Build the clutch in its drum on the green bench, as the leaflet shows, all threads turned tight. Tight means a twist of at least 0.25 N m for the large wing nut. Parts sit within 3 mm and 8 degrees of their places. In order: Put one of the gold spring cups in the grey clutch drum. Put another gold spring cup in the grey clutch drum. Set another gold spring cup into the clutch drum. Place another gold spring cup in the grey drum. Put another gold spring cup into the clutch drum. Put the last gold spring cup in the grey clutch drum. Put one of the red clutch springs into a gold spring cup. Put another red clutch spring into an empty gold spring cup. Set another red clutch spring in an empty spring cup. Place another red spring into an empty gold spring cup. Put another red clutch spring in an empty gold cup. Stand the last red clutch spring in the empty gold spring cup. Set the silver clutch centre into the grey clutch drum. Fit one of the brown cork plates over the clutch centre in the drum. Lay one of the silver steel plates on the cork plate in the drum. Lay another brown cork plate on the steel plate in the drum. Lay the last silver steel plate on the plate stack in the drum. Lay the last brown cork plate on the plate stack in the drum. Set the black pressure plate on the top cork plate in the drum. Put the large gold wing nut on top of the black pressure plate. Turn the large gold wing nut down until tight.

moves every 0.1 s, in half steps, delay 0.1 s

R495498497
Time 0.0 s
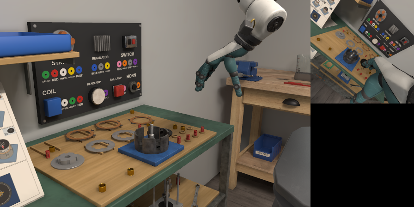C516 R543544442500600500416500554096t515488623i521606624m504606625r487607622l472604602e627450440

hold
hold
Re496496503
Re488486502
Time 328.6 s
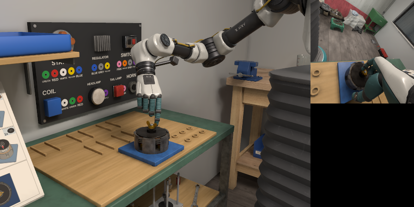C516 R498573464500600500519500402049t515502624i518588626m506543574r490540566l478539559e555529532

R478496489i498509498
R475498496i498508499
R476498504
R479498509i497501499
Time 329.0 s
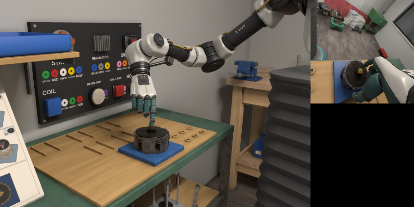C516 R493573463500600500519500402054t515502624i517598625m506543574r490540566l478539559e553531527

R487496508i497498500
Ri496496500
Ri497495500
Ri499494501
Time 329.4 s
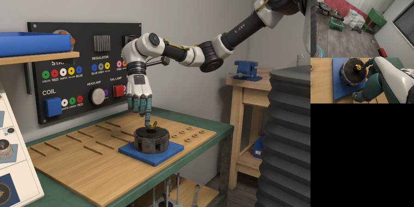C516 R491573464500600500519500402054t515502624i514597624m506543574r490540566l478539559e552531527

Ri500494501
Ri501494501
R499498508i501493501
R496498517
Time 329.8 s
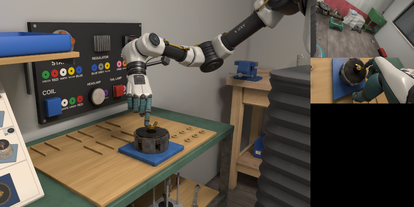C516 R491573465500600500519500402052t515502624i514594625m506543574r490540566l478539559e552531527

R499498522
R506498523i501495501
R513498522i501494501
R519496517
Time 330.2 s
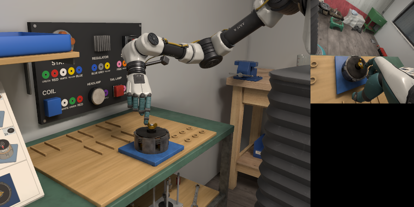C516 R491573469500600500519500402052t515502624i514594625m506543574r490540566l478539559e552526532

R524496513
R527498506
R528498498i502497501
R529498490
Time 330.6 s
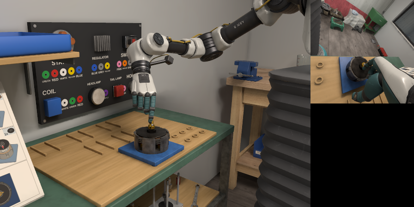C516 R495573471500600500518500402049t515501624i514588626m506543574r490540566l478539559e554521538

R524498482i502501500
R519496479i502503500
R511496476i502505499
R504498473i501506499
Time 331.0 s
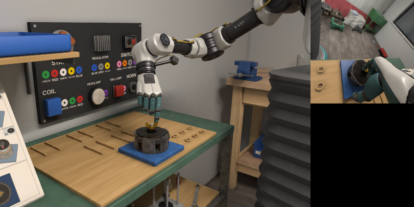C516 R499573468500600500518500402048t515502624i516586626m506543574r490540566l478539559e555523538

R496498472i500507499
R490498475i499510499
R483498480i499510499
R478496485i499509499
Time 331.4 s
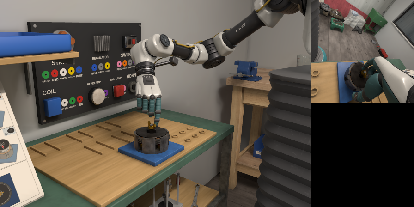C516 R497573464500600500519500402050t515502624i517591626m506543574r490540566l478539559e555530531

R476496491i498507499
R476498500
R477498507i497502499
R482496515i497499500
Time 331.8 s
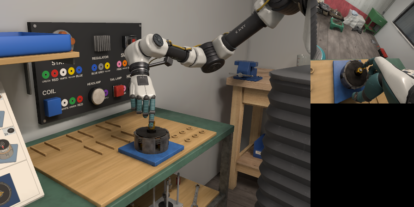C516 R492573463500600500519500402054t515502624i516599625m506543574r490540566l478539559e553532527

R489496520i498497500
R493498523i498494501
R501498522i499493501
R509498523i500492501
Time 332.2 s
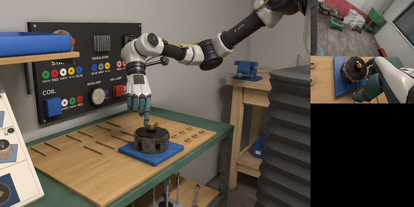C516 R490573468500600500519500402054t515502624i513598624m506543574r490540566l478539559e552528530

R517498520i501492501
R522498515i502492501
R526498508i502492501
R529498502i503493501
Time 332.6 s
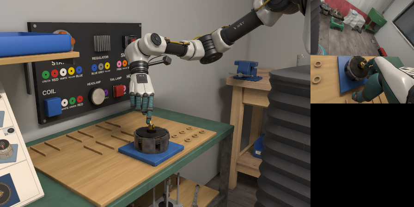C516 R494574471500600500518500402051t515502624i513592625m506543574r490540566l478539559e554523537

R529498494
R527496488i503498501
R521496481i502501501
R515496476i502504500
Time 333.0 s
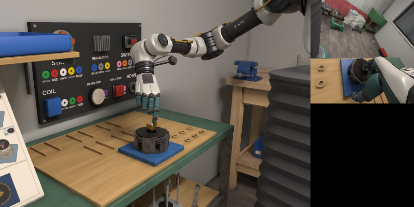C516 R498573470500600500518501402047t515502624i516585626m506543574r490540566l478539559e555522539

R506498473i501506500
R500498474i501507500
R492498475i500509499
R487498478i499509499
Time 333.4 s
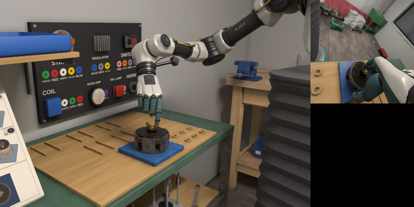C516 R498574465500600500519500402048t515502624i517587626m506543574r490540566l478539559e555528534

R481498483i498509498
R476498489i498508499
R475496496i497506499
R476496504
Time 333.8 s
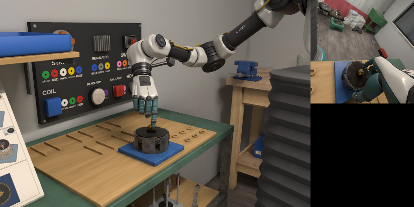C516 R494574463500600500519500402053t515502624i517596625m506543574r490540566l478539559e553532527

R484498504
Ri497498499
R500496500i498497500
R500496500i499495500
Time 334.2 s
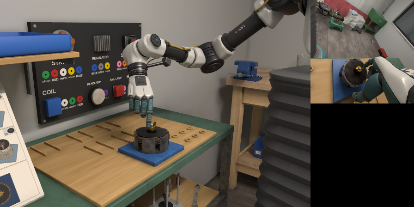C516 R492574463500600500519500402054t515502624i514598624m506543574r490540566l478539559e553532526

Rt500502500i500495501
R502488500t501507495i502495501
R504474499t501511488
R508474489500506500500t501511483i501496501
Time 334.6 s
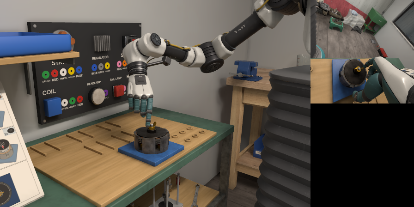C516 R492571463500600500519500402045t516510619i515595625m506543574r490540566l478539559e552531527

R516486473500514500500t500509487
R521496463500518500500t501511493
R521496463500518500500t501509498
R514496474500512500500t500507500i500496501
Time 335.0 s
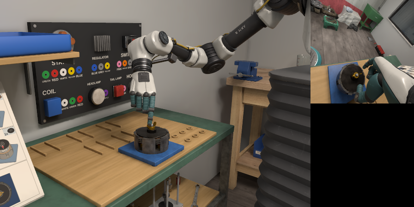C516 R495570457500600500507500400031t517522607i515594625m506543574r490540566l478539559e555534526

R506498489t500505498i501483501m500500498r500501499l501500499
R502498498t500502500i500494496m499500500r500501501l501500500
Rt500504500i500492483
Ri500496482m500500501l500500501
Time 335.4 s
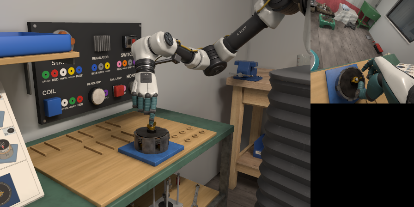C516 R496570456500600500505500400020t517527606i515582620m506543574r490540566l479539559e555534526

Rt500503500i501493488
Rt500498500i501491496
Rt500498500i501489500
Ri501489500
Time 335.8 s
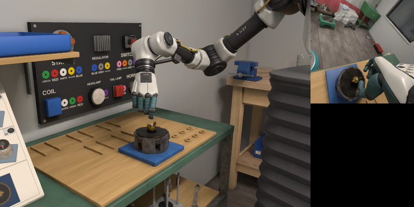C516 R496570456500600500505500400014t517528606i517570608m506543574r490541566l479539560e555534526

Ri501495500
Rt501501500i501497500
Rt500500499i500497499
Rt501509496i502489495m500500498r500500497l500500498
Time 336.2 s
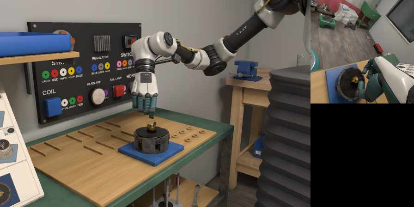C516 R496570456500600500505500400010t517528606i518564608m506543574r490541566l479539560e555534526

Rt500503499i500496499m500500499r500500499l500500499
Rt501508497i501493497m500500498r500500498l500500498
Rt500497502i499506503m500500501r500500501l500500501
Rm500500502
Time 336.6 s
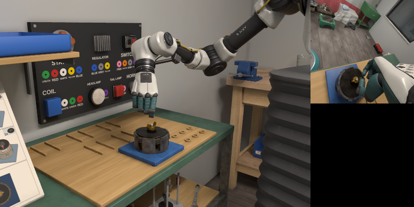C516 R496570456500600500505500400001t518535604i519557605m506543572r490541565l479539558e555534526

hold
hold
R504512497
R504524497
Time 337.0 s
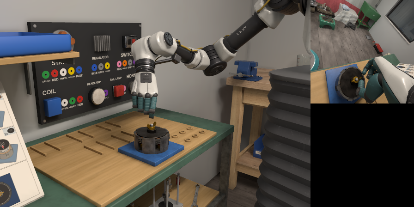C516 R496571456500600500505500400008t518530606i518563608m506543575r490541566l479539560e555535525

R502530498500502500500
R502526498
R502522498
R502516500500502502500
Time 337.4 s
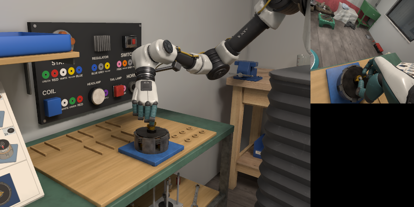C516 R496577456500600500504500400008t518530606i518563608m506543575r490541566l479539560e558538523

R502508500500514502500
R502500500500528500500
R502496500500536500500
R502496500500538500500
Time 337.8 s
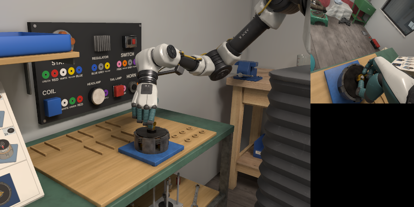C516 R496579456500600500487500401008t518530606i518563608m506543575r490541566l479539560e561539526

R502498500500538502500
R502498498500538502500
R502498498500538500500
R502498498500536500500
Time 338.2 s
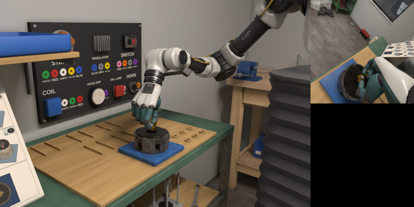C516 R496579456500600500460500408008t517530606i518564608m506543575r490541566l479539560e566541528

R502498500500538500500
R502498500500538500500i499500499
R502498498500538500500t502501500
R502498498500536500500
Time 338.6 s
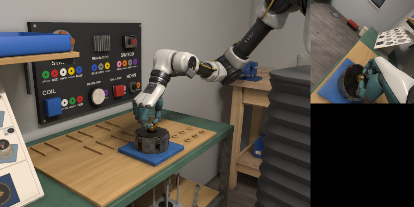C516 R496579456500600500436500423008t517530606i518564608m506543575r490541566l479539560e571545525

R502498500500536500500
R502498498500538502500
R502498498502538502500
R502498498502538500500i500498500
